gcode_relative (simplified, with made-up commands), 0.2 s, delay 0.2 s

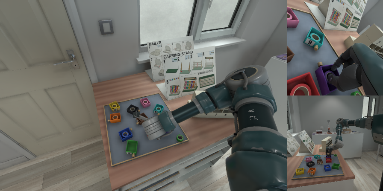R 456 -291 858, 13 -21 -97, 53 -81 24, 3, tips 15 34 124, 16 59 125, 7 45 65, -10 40 58, -22 42 52. Base. Head -23 42. Camera 130 -36 1430, 68 -28 -67, -39 -92 0

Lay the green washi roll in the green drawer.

G91 G1 X-0.1 Y0.1 Z12.6 A0.0 B0.0 C0.0 S4.2
M100 (thumb) -0.4 -1.1 0.0
M100 (middle) 0.1 -1.0 3.1
M100 (ring) 0.1 -0.3 1.4
M100 (little) -0.3 -0.9 1.6
